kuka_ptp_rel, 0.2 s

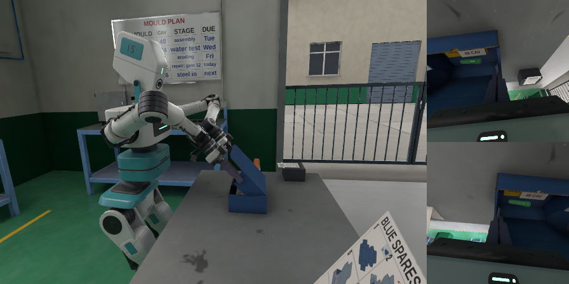R joints 119 33 -126 124 -127 63 107, 526 -137 150, 67 0 -74, 4 100 4, 2. L joints 105 28 -110 120 -128 76 103, 526 84 151, 67 0 -74, -3 100 -3, 2. Torso joints 318. Base. Camera 610 -1092 544, -19 95 -23, 98 19 -4

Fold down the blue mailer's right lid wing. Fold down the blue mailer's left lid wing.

R: PTP_REL {A1 -5.33, A2 -1.06, A3 -2.60, A4 5.33, A5 -17.04, A6 7.36, A7 11.74}
R: GRIP(0.4)
L: PTP_REL {A1 -3.83, A2 -1.30, A3 -4.57, A4 5.57, A5 -15.61, A6 5.17, A7 10.64}
L: GRIP(0.4)
